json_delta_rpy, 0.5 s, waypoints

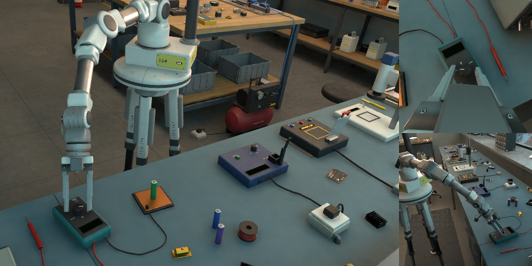R 789 -6 57, 53 19 -83, 33 -94 0, 48. Camera 1533 359 783, -86 -7 -50, -14 98 11

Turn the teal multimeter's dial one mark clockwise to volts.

{"arm": {"position": {"x": 0.0, "y": -0.1, "z": 0.7}, "rotation": {"roll": 0.0, "pitch": -0.1, "yaw": -0.1}, "grip": 0.01}}
